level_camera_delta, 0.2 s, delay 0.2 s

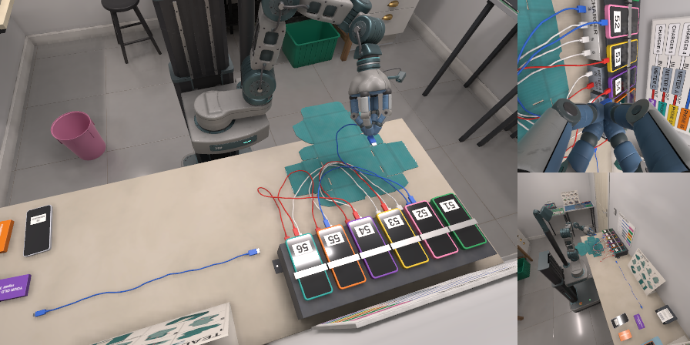R 334 605 500, 13 64 -76, -61 -55 -57, 0, tips 0 -9 158, 9 0 159, 0 9 158, -9 0 159. Base. Camera 1668, 2 86 50, 100 -2 0

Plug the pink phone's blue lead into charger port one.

R576512515501473500500t500531477i457500462m500459464r545500461
